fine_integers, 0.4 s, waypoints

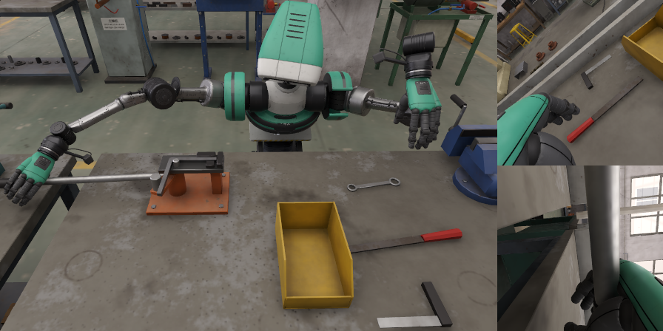R 611 -816 46, 41 -64 -65, 91 30 27, 23, tips 15 27 125, 21 65 125, 4 65 125, -12 65 122, -27 68 109. L 565 263 242, 1 0 -100, -100 -1 -1, 96, tips 15 12 123, 21 -106 124, 4 -106 125, -13 -107 122, -28 -104 102. Camera 1270 -163 707, -77 1 -64, 1 100 0
61056,-81628,4565,14582,17832,-3272,2296,1483,2714,12498,2137,6513,12512,418,6506,12535,-1244,6481,12172,-2739,6778,10923,56549,26281,24198,-22248,22116,-62,9600,1508,1200,12309,2107,-10565,12424,399,-10619,12530,-1251,-10690,12154,-2812,-10440,10220

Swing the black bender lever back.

62781,-80722,4633,14990,17672,-3953,576,1774,3816,12297,2139,6427,12515,420,6506,12532,-1246,6481,12175,-2702,6704,10921,56577,26269,24126,-22251,22125,-74,9600,1508,1199,12309,2107,-10565,12424,399,-10619,12530,-1251,-10690,12154,-2812,-10440,10220
